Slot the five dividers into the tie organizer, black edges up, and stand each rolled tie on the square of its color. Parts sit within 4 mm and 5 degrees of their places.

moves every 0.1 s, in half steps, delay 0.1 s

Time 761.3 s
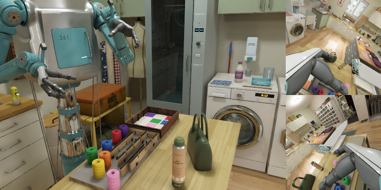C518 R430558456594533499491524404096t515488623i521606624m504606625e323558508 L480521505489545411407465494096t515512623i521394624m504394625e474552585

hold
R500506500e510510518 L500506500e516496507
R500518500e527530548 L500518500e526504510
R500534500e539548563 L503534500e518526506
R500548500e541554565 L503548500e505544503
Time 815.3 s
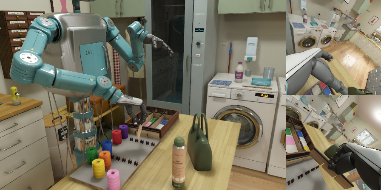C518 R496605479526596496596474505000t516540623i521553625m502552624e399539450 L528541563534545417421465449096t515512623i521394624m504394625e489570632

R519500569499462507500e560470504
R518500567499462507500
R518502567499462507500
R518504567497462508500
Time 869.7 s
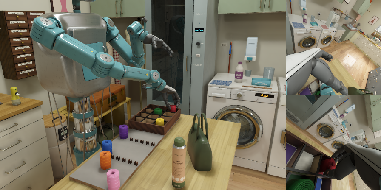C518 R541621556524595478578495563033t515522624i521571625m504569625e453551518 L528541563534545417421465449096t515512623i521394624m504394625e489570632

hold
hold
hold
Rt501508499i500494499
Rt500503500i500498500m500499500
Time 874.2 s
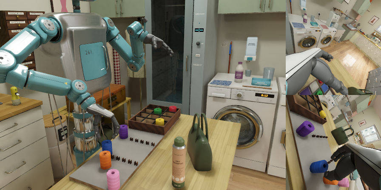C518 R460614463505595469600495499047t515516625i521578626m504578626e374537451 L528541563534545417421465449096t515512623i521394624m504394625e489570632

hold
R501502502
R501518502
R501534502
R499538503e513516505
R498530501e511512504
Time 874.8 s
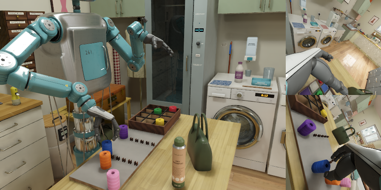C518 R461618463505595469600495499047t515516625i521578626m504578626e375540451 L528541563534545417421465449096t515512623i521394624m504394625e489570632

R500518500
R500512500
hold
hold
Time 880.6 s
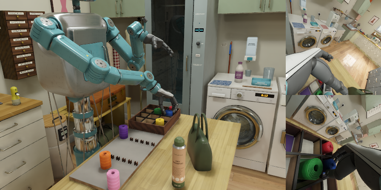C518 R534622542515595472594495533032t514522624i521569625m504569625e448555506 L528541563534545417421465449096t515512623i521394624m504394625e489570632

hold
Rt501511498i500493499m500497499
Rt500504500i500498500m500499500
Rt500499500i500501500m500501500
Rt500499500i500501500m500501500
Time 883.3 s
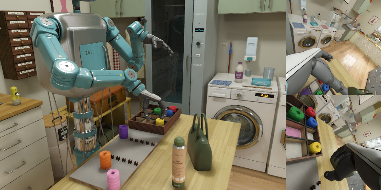C518 R511609493509595469599495514047t515516624i521578625m504577625e423549465 L528541563534545417421465449096t515512623i521394624m504394625e489570632

R456502401498512501500e442480460
R455502400498512501500e442478464
R455502400500512500500e445478469
R455502400500512500500e446476473
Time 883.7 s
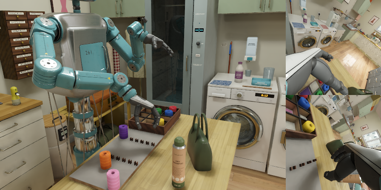C518 R502610472506595468600495505047t515516624i521578625m504577625e410545456 L528541563534545417421465449096t515512623i521394624m504394625e489570632

R455504400500514500500
R455504400500514500500
R455506400500512500500
R455506400498512501500
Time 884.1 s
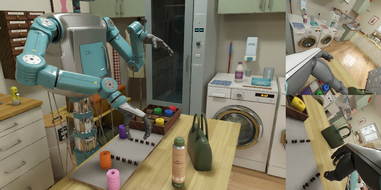C518 R492610450503595468600495495047t515516624i521578625m504577625e399540451 L528541563534545417421465449096t515512623i521394624m504394625e489570632

R455508400498514501500
R457508401500512500500
R457510405500512500500
R463510416500510500500e488484495
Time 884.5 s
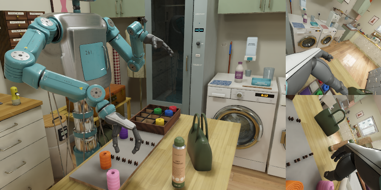C518 R482612429500595467599495486047t515516624i521578625m504577625e392537449 L528541563534545417421465449096t515512623i521394624m504394625e489570632

R469510433500506500500e496486496
R479506453
R486504471
R496502487
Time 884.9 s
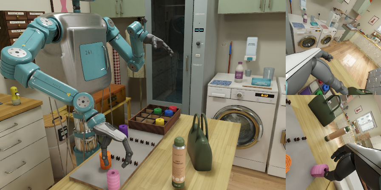C518 R475614413499595468598495481047t515516624i521578625m504577625e390534448 L528541563534545417421465449096t515512623i521394624m504394625e489570632

hold
R500500500
hold
R498502501
R495520503
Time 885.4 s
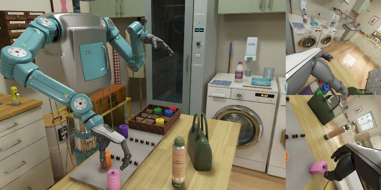C518 R474614412499595467598495481047t515516624i521578625m504577625e391534448 L528541563534545417421465449096t515512623i521394624m504394625e489570632

R493536504
R494536501
R498530501
R500520500
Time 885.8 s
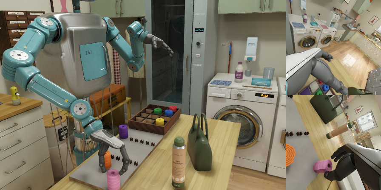C518 R473620413499595468598495481047t515516624i521578625m504577625e392538449 L528541563534545417421465449096t515512623i521394624m504394625e489570632

R500512500
hold
hold
hold
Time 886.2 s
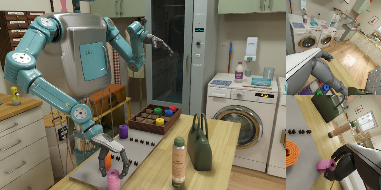C518 R473623413499595467598495481047t515516624i521578625m504577625e392539450 L528541563534545417421465449096t515512623i521394624m504394625e489570632

Rt500505500i500495500m500495500
hold
Rt500505500i500495500m500495500
Rt499500500i500495500m500495500
Rt500504500i500498500m500499500
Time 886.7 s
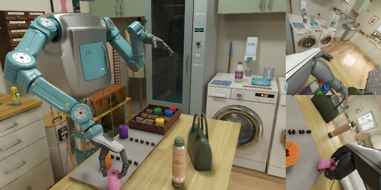C518 R473623413499595467598495481040t515518625i521573625m504573625e392539450 L528541563534545417421465449096t515512623i521394624m504394625e489570632

Rt500510498i500495499m500498499
Rt501518496i499493498m500497498
Ri499492498
R500494500t501516497i499489498m501494499
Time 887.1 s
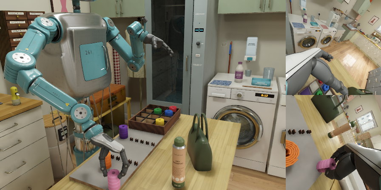C518 R473623413499595467598495481036t515521624i521573625m504573625e392539450 L528541563534545417421465449096t515512623i521394624m504394625e489570632

R500484500t501514497i500489498m501493499
R500466500
R500444500
R505432515500498500500
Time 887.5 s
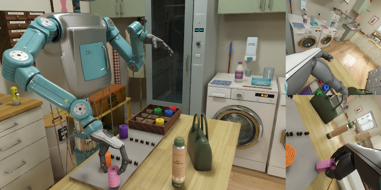C518 R473618413499595467598495481034t515522624i521571625m504571625e391537449 L528541563534545417421465449096t515512623i521394624m504394625e489570632

R515432548500492500500
R525448577500488500500
R529466595500488500500
R532480605500488500500e513502500
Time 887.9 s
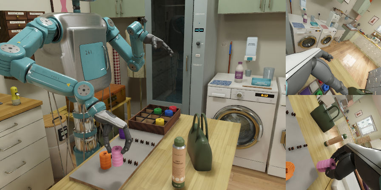C518 R477605424501594467599495487033t515522624i521571625m504570625e387531447 L528541563534545417421465449096t515512623i521394624m504394625e489570632

R534488608500486500500
R535490607500486500500
R536494609500486500500
R535496607500486500500
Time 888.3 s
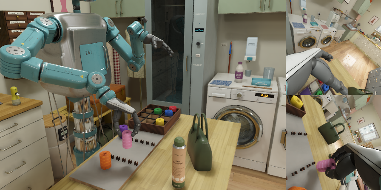C518 R484602447504594467600495497033t515522624i521570625m504570625e390533448 L528541563534545417421465449096t515512623i521394624m504394625e489570632

R534496608501486502500
R534496608503486501500e552522514
R534498608502486499500e556524519
R535500607500486500500e560528526
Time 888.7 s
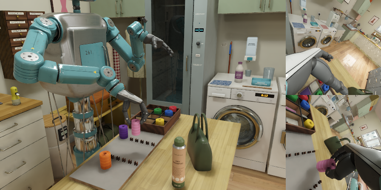C518 R492601470507595468600495507033t515522624i521570625m504570625e400538450 L528541563534545417421465449096t515512623i521394624m504394625e489570632

R534502608500486500500e563530531
R534502608500486500500e564528535
R534504608500486500500e565528541
R535504607500486500500e566526548
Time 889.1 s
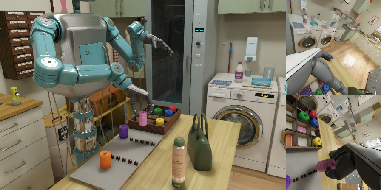C518 R499602494510594469598495518033t515522624i521570625m504570625e413545457 L528541563534545417421465449096t515512623i521394624m504394625e489570632

R534506608500486500500t502514497e564526553
R533506607500486500500e562524558
R533510607502486499500e560520562
R531512598502488499500
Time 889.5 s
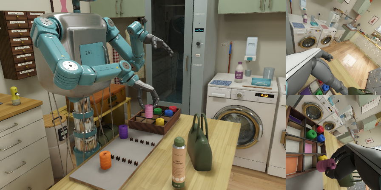C518 R508603520514595470596495529033t516522624i521570625m504570625e430551471 L528541563534545417421465449096t515512623i521394624m504394625e489570632

R528512582500492500500
R520510562500496500500
R512510541
R506506521
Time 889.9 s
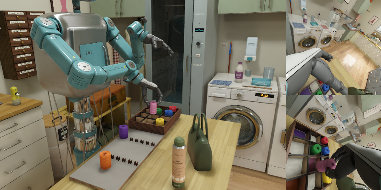C518 R512605533515595471595495532033t516522624i521570625m504570625e437553480 L528541563534545417421465449096t515512623i521394624m504394625e489570632

R504502507
R501500502
hold
hold
R500516500
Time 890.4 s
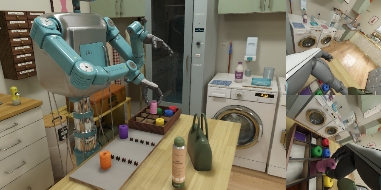C518 R513606535515595471595495532033t516522624i521570625m504570625e438554483 L528541563534545417421465449096t515512623i521394624m504394625e489570632

R499532503
R499548503
R498554501e493516513
R500550500e494514510
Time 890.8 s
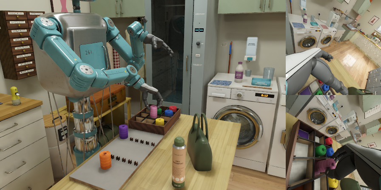C518 R512614535515595471595495532033t516522624i521570625m504570625e437557485 L528541563534545417421465449096t515512623i521394624m504394625e489570632

R500538500e496512509
R498526501
R500514500
R500508500
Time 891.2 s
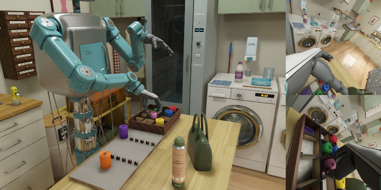C518 R512621535515595471595495532033t516522624i521570625m504570625e436559487 L528541563534545417421465449096t515512623i521394624m504394625e489570632

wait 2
Rt501510498i500494499m500497499
Rt500503500i500498500m500499500
Rt500499500i500501500m500501500
Rt500499500i500501500m500501500
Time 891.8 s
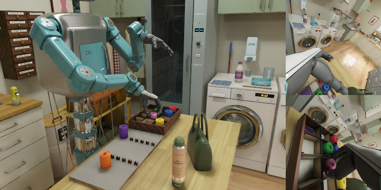C518 R512622535515595471595495532034t516522624i521571625m504570625e436560487 L528541563534545417421465449096t515512623i521394624m504394625e489570632

Rt500499500i500502500m500502500
Rt500499500i500502500m500503500
Rt500496500i500505500m500506500
Rt500495500
Rt500496500
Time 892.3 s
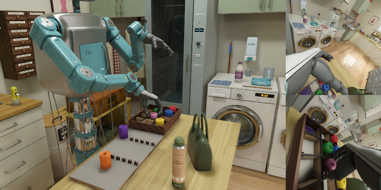C518 R512622535515595471595495532043t516518624i521575625m504576625e436560487 L528541563534545417421465449096t515512623i521394624m504394625e489570632

Rt500499500
R500498500i500502500
R500490500t499500500i500502500
R499478498
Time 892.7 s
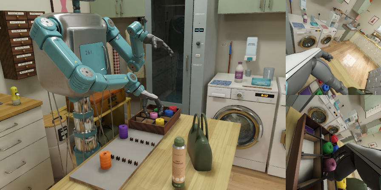C518 R512621535515595471595495532047t516516624i521577625m504578625e436560487 L528541563534545417421465449096t515512623i521394624m504394625e489570632

R495464489
R488454477
R473458446500504500500
R458472420500510500500e455482433
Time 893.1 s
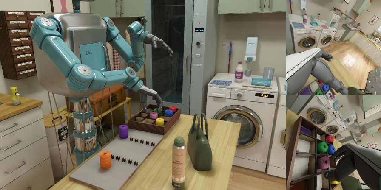C518 R510613532515595471595495532047t515516624i521578625m504578625e435557483 L528541563534544417421465449096t515512623i521394624m504394625e489570632

R451484406500514500500e443480430
R448490405500514500500e436480434
R447494403500514500500e431480438
R447498403500514500500e429478443
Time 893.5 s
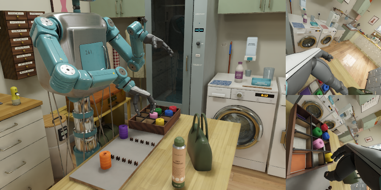C518 R500610512513595470597494523047t515516624i521578625m504578625e423553468 L528541563534544417421465449096t515512623i521394624m504394625e489570633

R449498402501514502500
R449498402501514502500
R450500404500514500500
R448504405500514500500
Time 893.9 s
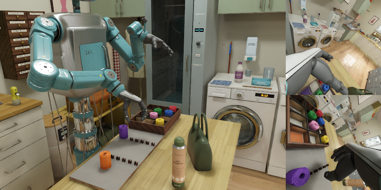C518 R489609491509595469599494513047t515516624i521578625m504578625e408548457 L528541563534544417421465449096t515512623i521394624m504394625e489570632

R449504402500514500500
R449504402500514500500e436460474
R449506402501514502500e440458478
R449508402501514502500e441462485
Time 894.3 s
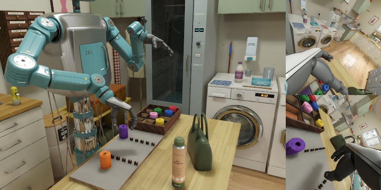C518 R477610470506595469600494503047t515516624i521578625m504578625e392541451 L528541563534545417421465449096t515512623i521394624m504394625e489570632

R448510405500514500500e445466489
R450512409500514500500
R458512420500510500500
R467510434500508500500
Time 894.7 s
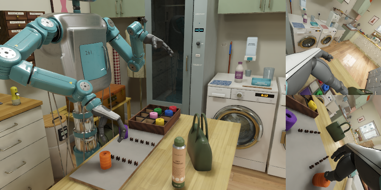C518 R466613448503595469600495492047t515516624i521578625m504578625e379532448 L528541563534545417421465449096t515512623i521394624m504394625e489570632

R475510454
R484506472
R494502487
hold
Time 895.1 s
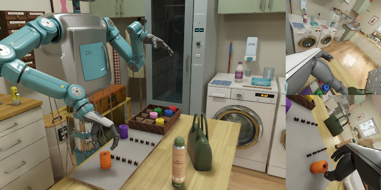C518 R462614441502595469599495490047t515516624i521578625m504578625e376531448 L528541563534545417421465449096t515512623i521394624m504394625e489570632

hold
hold
R500518504
R500536504
R500540504
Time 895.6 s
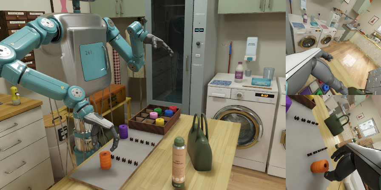C518 R462617442502595469599495490047t515516624i521578625m504578625e376531448 L528541563534545417421465449096t515512623i521394624m504394625e489570632

R501530502
R500520500
R500510500
R500504500
